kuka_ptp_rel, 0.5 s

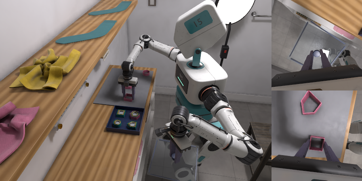R joints 106 46 -109 107 -82 80 -5, 445 -208 30, 0 0 -100, -89 45 0, 58. L joints 122 88 -93 114 103 -115 43, 321 440 168, -1 0 -100, 25 -97 0, 29. Torso joints 317. Base. Camera 567 983 985, -12 -79 -60, -99 17 -3

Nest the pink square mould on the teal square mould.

R: PTP_REL {A1 1.88, A2 -14.92, A3 4.39, A4 -13.72, A5 6.85, A6 4.10, A7 -2.13}
R: GRIP(54.4)
L: PTP_REL {A1 0.04, A2 -0.01, A3 0.04, A4 0.06, A5 0.04, A6 -0.04, A7 0.09}
L: GRIP(18.9)
